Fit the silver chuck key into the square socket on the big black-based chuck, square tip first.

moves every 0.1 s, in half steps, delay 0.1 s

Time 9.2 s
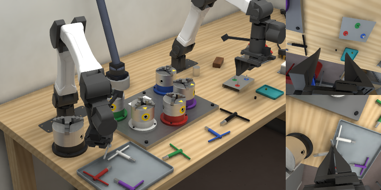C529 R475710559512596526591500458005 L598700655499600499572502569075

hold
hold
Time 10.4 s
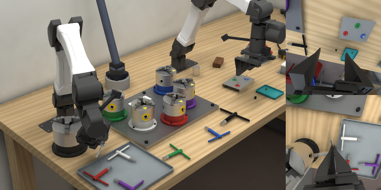C529 R474709560514594530585504447005 L598700655499600499572502569075

R495476522506504496500
R495478522504498495500
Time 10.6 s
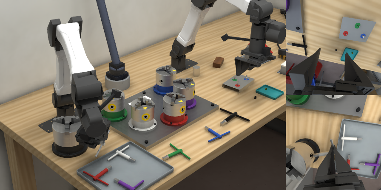C529 R474708561514594530585504447005 L598700655499600499572502569075

R493482521
hold
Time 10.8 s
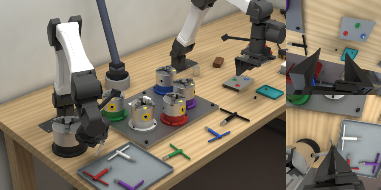C529 R473708561514594530585504447005 L598700655499600499572502569075

hold
R492484518
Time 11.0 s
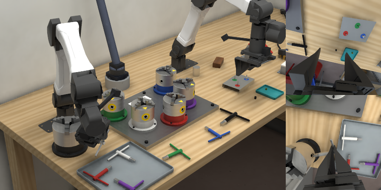C529 R473708561514594530585504448005 L598700655499600499572502569075

R490486518501500496500
R487486519
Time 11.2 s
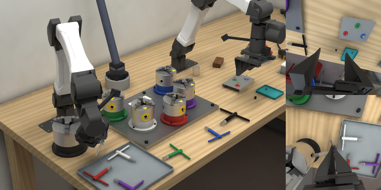C529 R473708561514594530585504448005 L598700655499600499572502569075

R487486519
R488486517
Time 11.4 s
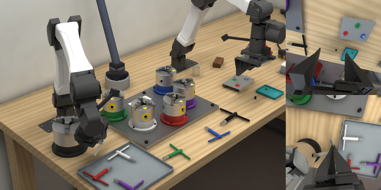C529 R472708562515594530585504448005 L598700655499600499572502569075

R491486516
R490488518
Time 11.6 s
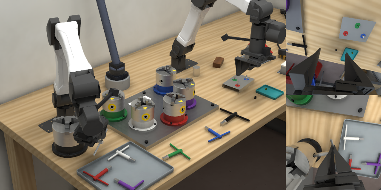C529 R472708562515594530585504448005 L598700655499600499572502569075

R491488516
R491488516
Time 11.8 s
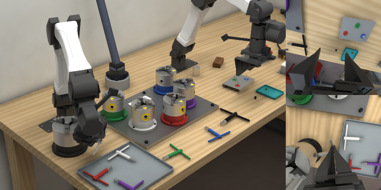C529 R472708562515594530585503448005 L598700655499600499572502569075

hold
hold
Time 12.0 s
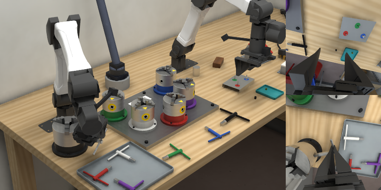C529 R471708562515594530585503448005 L598700655499600499572502569075

R481500513510500509500
R470506513513500519500
R461504523514496521500
R453498533513494519500
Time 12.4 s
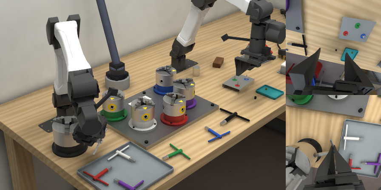C529 R471708562514594530585505448005 L598700655499600499572502569075

R460498525505494512500
R470498513498494506500
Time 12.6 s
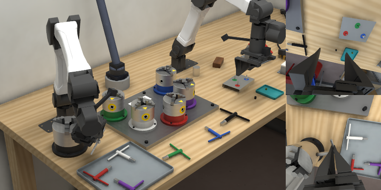C529 R469709563511594532585508448005 L598700655499600499572502569075

R476498509495496503500
R475498513
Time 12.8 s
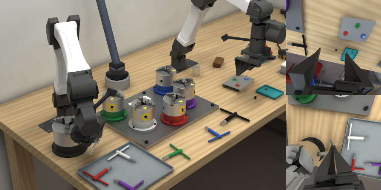C529 R469709563511594531585507448005 L598700655499600499572502569075

hold
R472498514
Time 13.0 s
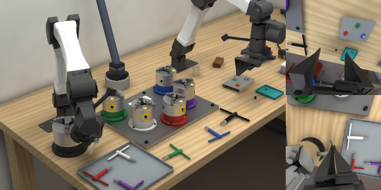C529 R469708563512595530585505448005 L598700655499600499572502569075

hold
hold
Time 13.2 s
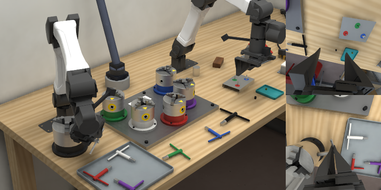C529 R469708563513595530585505448005 L598700655499600499572502569075

R485498508501498504500
R497500501499500502518
R500500500
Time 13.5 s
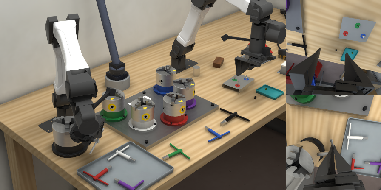C529 R469708563513595530585505448005 L598700655499600499572502569075

hold
hold
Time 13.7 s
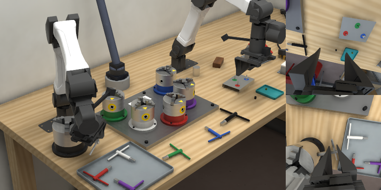C529 R469708563513595530585505448023 L598700655499600499572502569075

R496498499499500502500
R492488498501498503500
R487476494
R486460491
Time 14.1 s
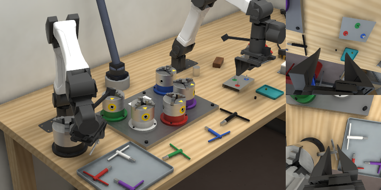C529 R469708563513595530585505448023 L598700655499600499572502569075

R485446487499496502517
R483434480
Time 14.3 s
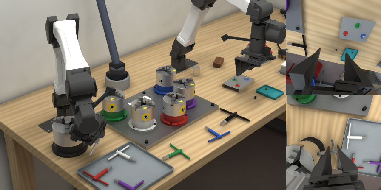C529 R469706562514595529585504448023 L598700655499600499572502569075

R484430478497496501535
R485436468493496502500
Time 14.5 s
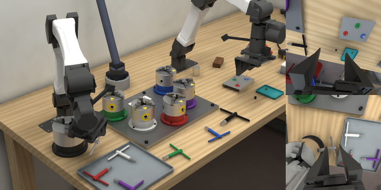C529 R469702560514595527585502448051 L598700655499600499572502569075

R487450462491498501500
R488468473493498502500
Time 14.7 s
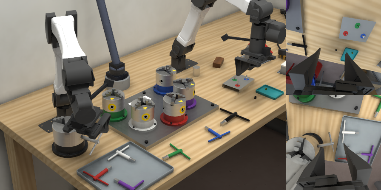C529 R469696557515596524585499448060 L598700655499600499572502569075

R489486484
hold
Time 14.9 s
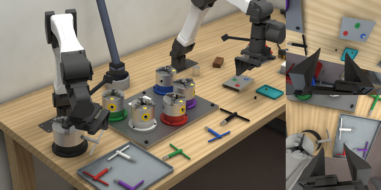C529 R469694554516597520585496448060 L598700655499600499572502569075

hold
hold
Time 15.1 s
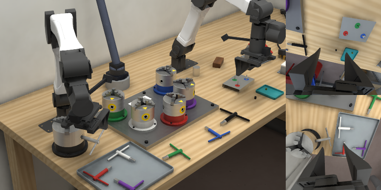C529 R469694554516597520585497448060 L598700655499600499572502569075

R490500499
hold
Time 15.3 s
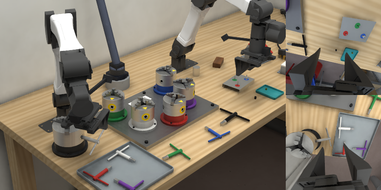C529 R469694554516597520585497448060 L598700655499600499572502569075

hold
hold
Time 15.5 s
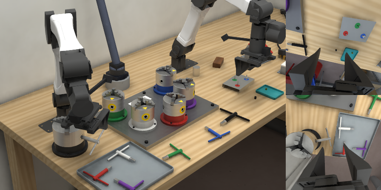C529 R469694554516597520585497448060 L598700655499600499572502569075

hold
hold
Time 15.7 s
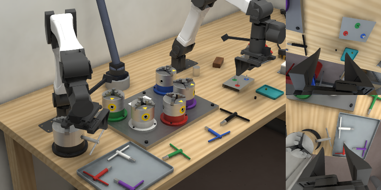C529 R469694554516597521585497448060 L598700655499600499572502569075

hold
hold
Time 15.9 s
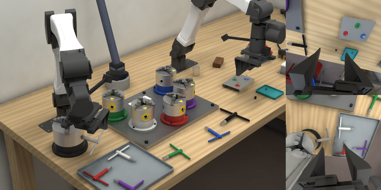C529 R469694554516597520585497448060 L598700655499600499572502569075

done
